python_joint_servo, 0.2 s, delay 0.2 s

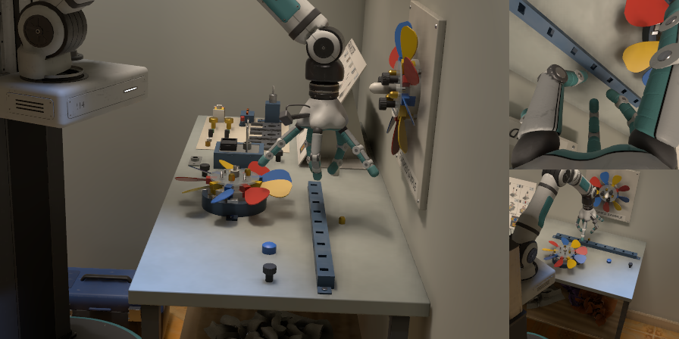R joints -12 40 91 -4 47 -86, 644 108 112, 3 -4 -100, -17 98 -5, 44, tips 0 -30 147, 113 -37 129, 17 24 146, -18 24 146, -113 -37 129. Torso joints 633. Camera 1183 -1358 614, -40 86 -31, 90 43 3
arm.servo_j([-0.201, 0.705, 1.593, -0.063, 0.819, -1.496])
arm.gripper.move(0.044)
arm.move_thumb(0.000, -0.030, 0.147)
arm.move_index(0.113, -0.037, 0.129)
arm.move_middle(0.017, 0.024, 0.146)
arm.move_ring(-0.018, 0.024, 0.146)
arm.move_little(-0.113, -0.037, 0.129)
torso.move(0.633)

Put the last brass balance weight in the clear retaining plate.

arm.servo_j([-0.202, 0.912, 1.389, -0.062, 0.812, -1.496])
arm.move_index(0.113, -0.036, 0.130)
arm.move_middle(0.018, 0.024, 0.146)
arm.move_little(-0.112, -0.036, 0.130)
